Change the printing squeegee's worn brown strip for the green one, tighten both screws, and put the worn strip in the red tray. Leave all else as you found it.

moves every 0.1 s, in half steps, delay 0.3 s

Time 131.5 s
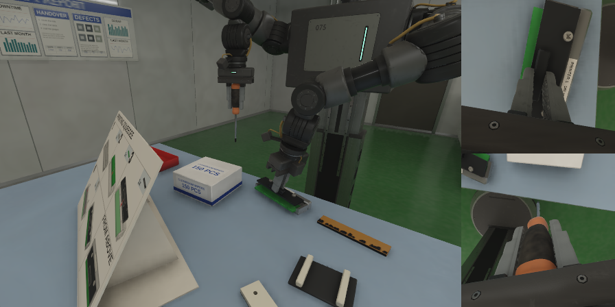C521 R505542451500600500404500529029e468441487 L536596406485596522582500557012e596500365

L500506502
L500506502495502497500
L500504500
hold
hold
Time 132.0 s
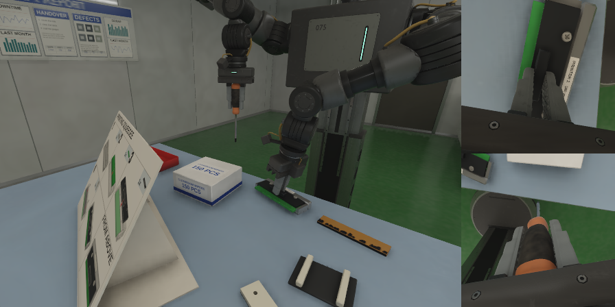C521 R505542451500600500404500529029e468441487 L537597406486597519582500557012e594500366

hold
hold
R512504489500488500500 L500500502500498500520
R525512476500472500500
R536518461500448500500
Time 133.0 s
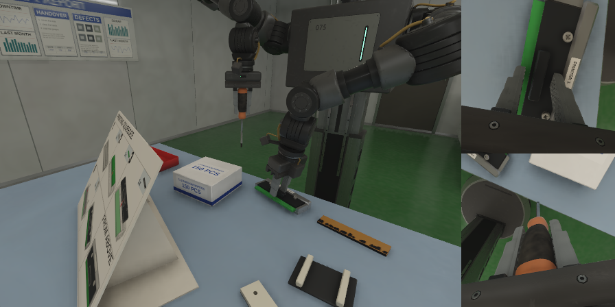C521 R512546443500600501401500487029e473444473 L537597406488598518582500558032e593499367

R526514471498400500500e523510464 L550480450514500509500
R526512471500398500500e523510466 L558486439522500514500
R526512471502400500500e523510466 L562490439522500515500
R528514471500400500500e527510465 L559492443520500514500
R532516468500400498500e530508462 L544494459512500508500
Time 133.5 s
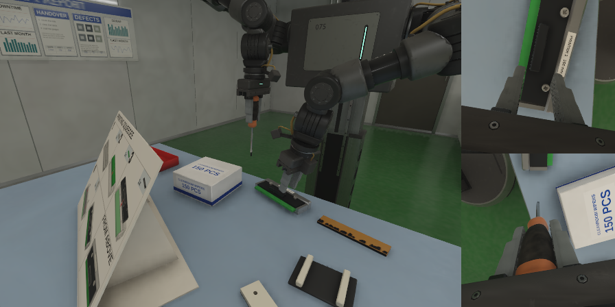C521 R520551435500600500448500415029e479446462 L545590397483595525582500558032e610496356

R533518466500402498500 L527496473505500503500
R536520461500408500500 L511496487502500502500
R540522458498422500500 L505500495
R534518461498446500500
R527512473500468500500
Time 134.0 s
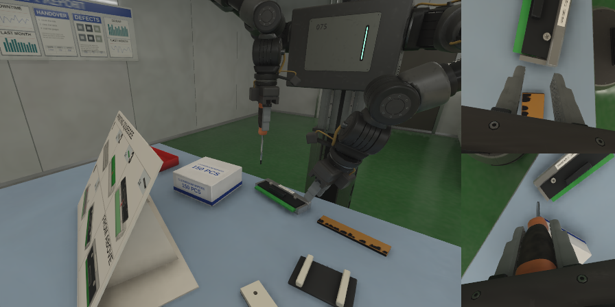C521 R528555426500600501534501406029e487450452 L556589386475590535582500558032e628497349

R513506487500486500500
hold
hold
hold
R500498500500498500500
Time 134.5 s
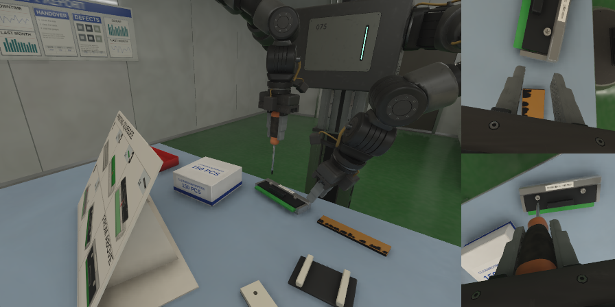C521 R535559419500600500564500423029e493452446 L557589385475590536582500558032e628497349

hold
R500498502500500500500
L500500500500500500540
L500500500500500500540
R500500500 L500500500500500500540
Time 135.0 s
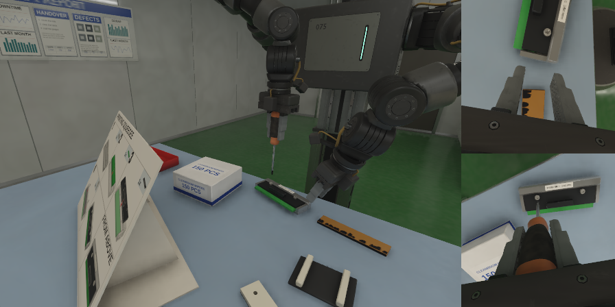C521 R535558419500600500565500424029e493452446 L557589385475590536582500558032e628497349

L500500500500500500540
L500498500500500500538
hold
hold
hold
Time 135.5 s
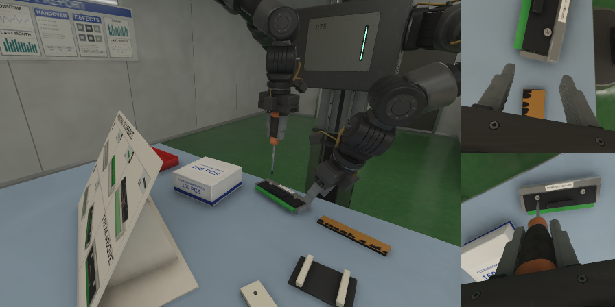C521 R534559419500600500565500424029e493452446 L557589385475590536582500558070e628497349

hold
hold
L498508502503500503500
L497522507510500508500
L494534512517502512500e513536503
L491540514524502517500
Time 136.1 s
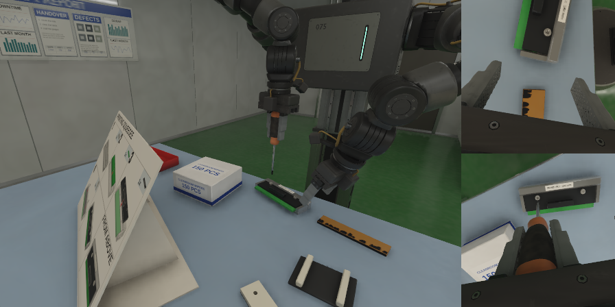C521 R534559419500600500565500424029e493452446 L556589385474589536582500558086e628497349

L491538514522500515500
L492532512
L492524512503500503500
L491520512500500502500
L494516512
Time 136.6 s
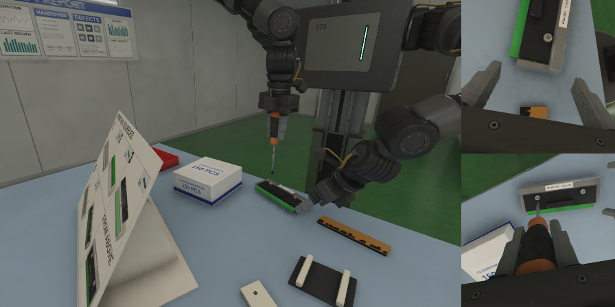C521 R535559419500600500565500424029e493452446 L554599389465579550582500557086e632508351

L497508505
hold
hold
hold
L500500500500500500460
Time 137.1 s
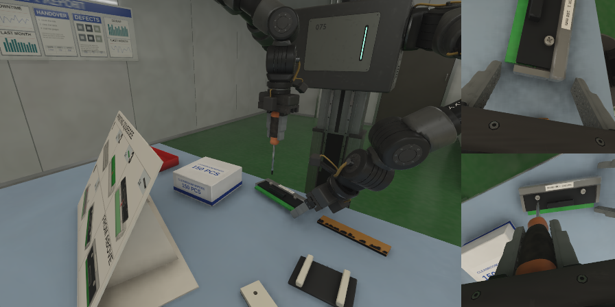C521 R534559419500600500565500424029e493452446 L553601390465579550582500557086e630511352

L500500500500500500460
L500500500500500500460
hold
L500500500500500500460
L500500500500500500460
L500500500500500500490
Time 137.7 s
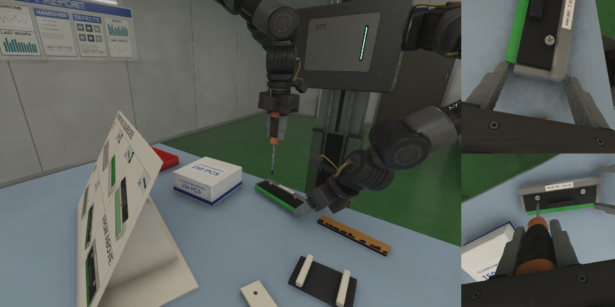C521 R534559419500600500565500424029e493452446 L553601390465579550582500557058e630511352

L500500500500500500490
L500500500500500500490
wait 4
R500512500500544500500
R500524500500588500500e496528493
R500530500500608500500e492534494
R498528498500600500500e491530496
R498520500498564500500e491526498
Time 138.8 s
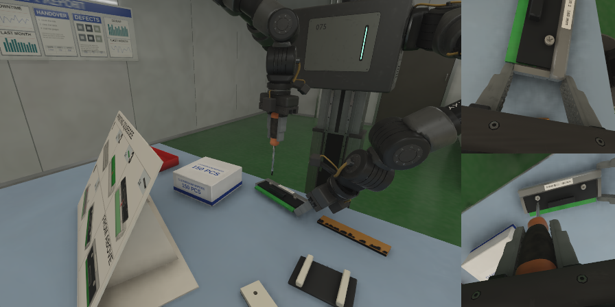C521 R534562419500600500530500405029e492455445 L553601390465579550582500557058e630511352

R500512500498526500500e499516496
R502512500e501510496
R500514500500502500500
R500510500500516500500
R500506500500536500500
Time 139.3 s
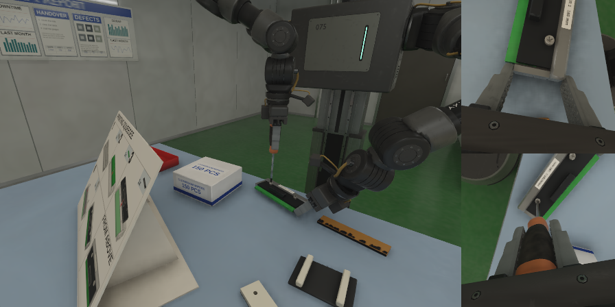C521 R534566419500600500491500400029e491461444 L553601390465579550582500557058e630511352

R498506498500562500500
R498506498500584500500
R498506498500606500500
R498506500498618500500e489516505
R498506500498624500500
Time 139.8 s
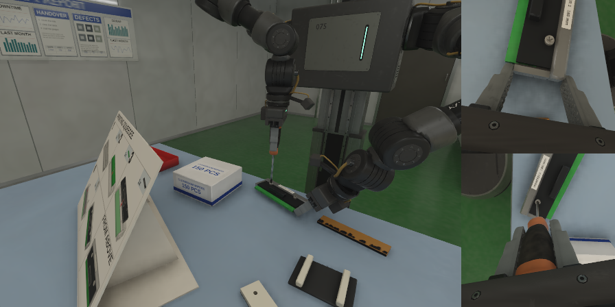C521 R534567419500600500452500412029e490463444 L553601390465579550582500557058e630511352

R498506500500624500500
R496506501500626500500
R496506501500626498500e491520504
R498506502498624500500
R498506502500626500500
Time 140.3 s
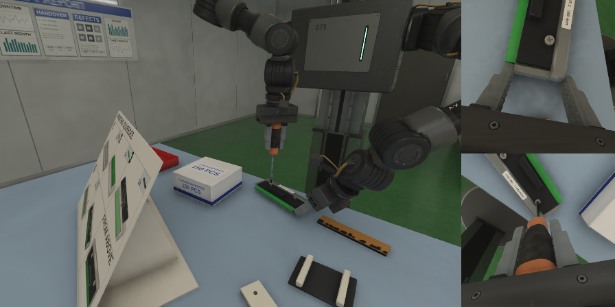C521 R534567419500600500400500502029e488468445 L553601390465579550582500557058e630511352

R498506502500626500500
R498506502500624500500
R500506502500624500500e493518504
R500506502500626500500e500500500
R500506502500626500500e505492497
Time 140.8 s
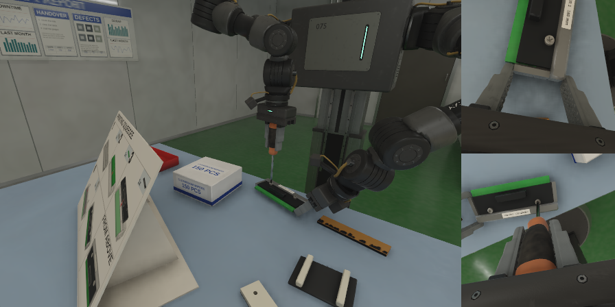C521 R533567419500600500457500590029e486472446 L553601390465579550582500557058e630511352

R500506502500626500500
R500506502500626500500
R500506500500626500500e496510501
R502506500500624500500e503490497
R502504500500616500500
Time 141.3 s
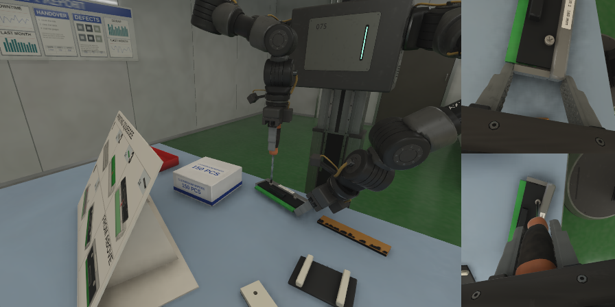C521 R534567420500600500571500570029e485473446 L553601390465579550582500557058e630511352

R502494500500576500500e502494500
R500486500500524500500
R498484500500464500500
R498492502500418500500
R498498500500390500500e504484499
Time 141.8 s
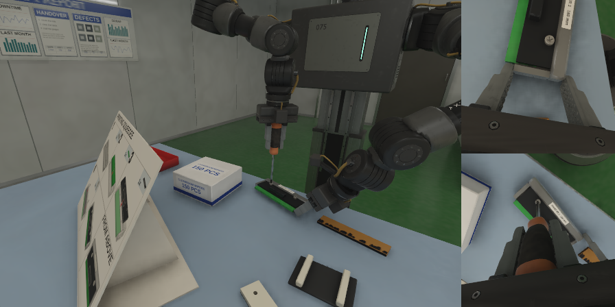C521 R534565420500600500599500516029e486471446 L553601390465579550582500557058e630511352

R498500500500380500500
R498498498500378500500
R498498500500378500500e502482502
R498498498500376500500
R500500498500376500500
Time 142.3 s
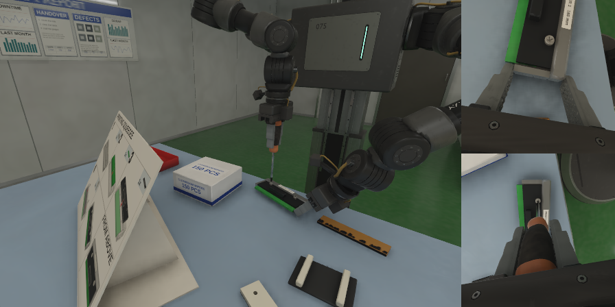C521 R534565420500600500550500587029e487468446 L553601390465579550582500557058e630511352

R500500498500376500500
R500500498500376500500
R500498498500374500500
R502498498500376500500
R502498500500378498500
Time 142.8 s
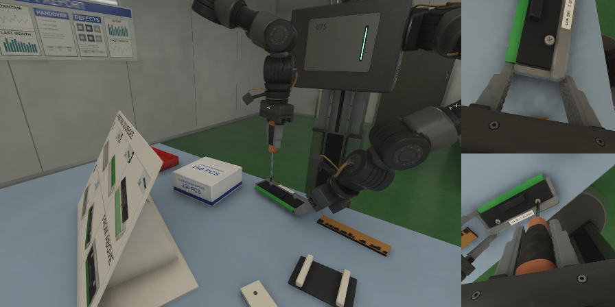C521 R533565419500600500435500576029e488464446 L553601390465579550582500557058e630511352

R502500500500376498500e510480498
R502500500500376500500
R502498500500376500500
R502498500500376500500
R502498500500374500500e512482497
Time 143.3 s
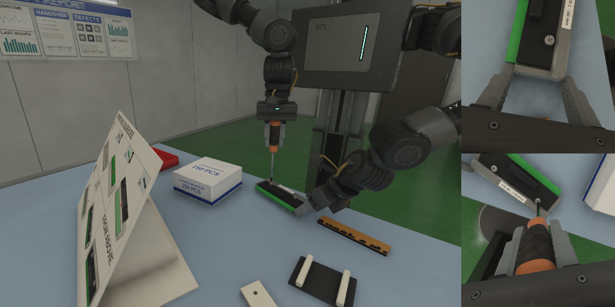C521 R534565419500600500403500475029e491460445 L553601390465579550582500557058e630511352

R500500502500374500500
R502498502500376498500e510480500
R502500502500376500500
R502500502500384500500
R500498502500426500500
